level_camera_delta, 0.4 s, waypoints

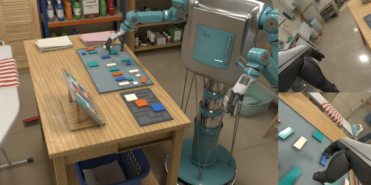R -118 863 1841, 0 100 0, -97 0 -23, 56, tips 15 12 125, 21 82 125, 4 82 126. L 434 776 1140, 1 100 2, 62 -3 78, 96, tips 15 12 123, 21 -106 124, 4 -106 125. Base. Camera 1782, 2 54 84, 100 -3 0

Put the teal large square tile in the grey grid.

R483500554499509500511t500494500i500505500m500506500 L500500500 B500500500
